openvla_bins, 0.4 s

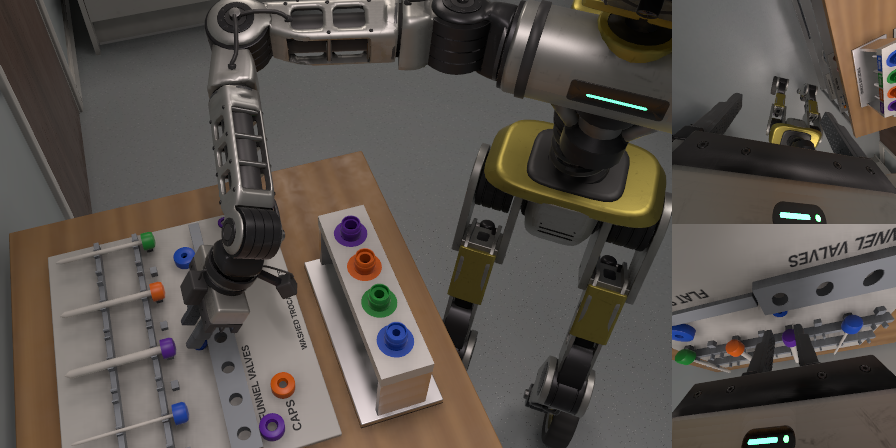R -201 148 974, -47 66 59, 31 75 -59, 28. L 416 -3 672, 0 62 79, -93 -29 23, 110. Base. Camera 910, 0 -62 -79

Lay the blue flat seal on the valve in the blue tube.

128 139 143 128 128 128 65 128 128 128 128 128 128 255 128 128 128
